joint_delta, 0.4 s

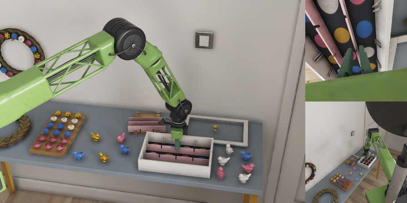R joints 10 72 80 0 27 45, 969 -158 37, 0 0 -100, 81 58 0, 18. Torso joints 882. Base. Camera -164 -1198 1339, 57 60 -56, 72 -69 -2

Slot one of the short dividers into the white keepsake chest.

R483463525500509507507 B500500500
